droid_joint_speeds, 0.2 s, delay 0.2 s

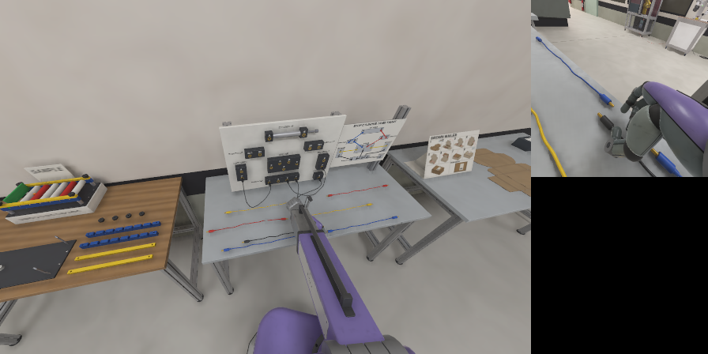R joints -16 67 136 -39 -90 165, 602 9 24, 35 -30 -89, -65 -76 0, 12, tips 17 26 104, 17 70 105, 6 36 87, -8 31 78, -19 32 70. Torso joints 696. Base. Camera 36 189 920, 70 15 -70, 21 -98 0

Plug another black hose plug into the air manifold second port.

[0.12, -0.01, 0.105, 0.10, -0.14, 0.20, 0.87, 0.000, 0.000, 0.000, 0.000, 0.000, 0.000, 0.000, 0.000, 0.000, 0.000, 0.000, 0.000, 0.000, 0.000, 0.000, 0.000, 0.000, 0.000, 0.00]
